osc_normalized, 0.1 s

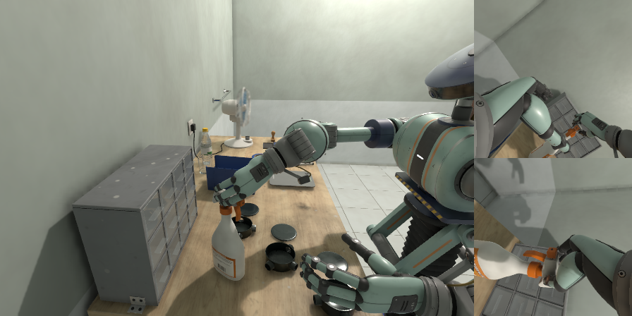R 692 202 271, 72 -34 -61, 42 91 0, 18, tips 17 29 124, 24 62 126, 5 62 125, -12 55 122. L 478 383 282, 65 -76 2, -76 -65 -5, 95, tips 15 8 124, 21 -101 125, 4 -102 125, -12 -102 122. Camera 599 742 603, 11 -92 -38, -99 -11 -1

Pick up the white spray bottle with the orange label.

[-0.017, -0.050, 0.117, 0.003, 0.008, 0.063, 0.95, 0.000, 0.000, 0.000, 0.000, 0.000, 0.000, 0.000, 0.000, 0.000, 0.000, 0.000, 0.000, 0.039, -0.106, 0.042, 0.000, 0.000, 0.000, -0.75, 0.000, -0.053, 0.008, 0.000, 0.020, 0.008, 0.000, -0.006, 0.000, 0.000, 0.000, 0.000]
